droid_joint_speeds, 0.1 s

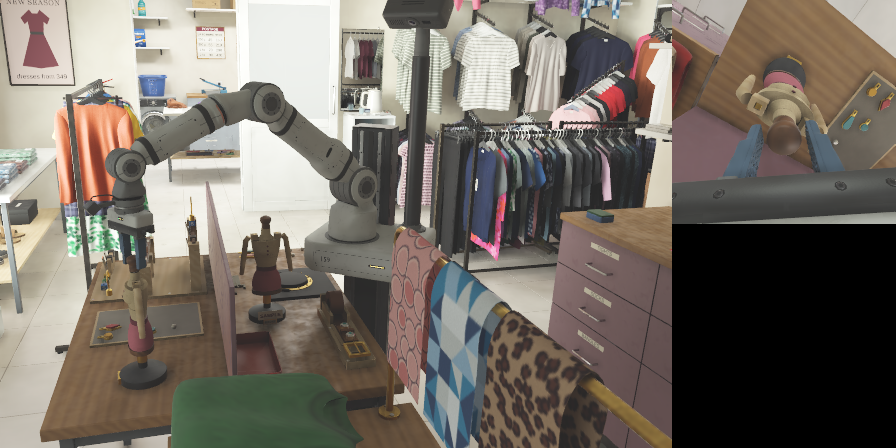R joints 30 46 69 0 65 166, 638 -331 303, 0 0 -100, -28 -96 0, 42. Torso joints 607. Base. Camera 1669 549 786, -90 -34 -29, -36 93 2

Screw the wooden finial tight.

[0.00, 0.00, 0.01, 0.00, 0.00, -1.66, 0.62, 0.000, 0.000, 0.000, 0.00]
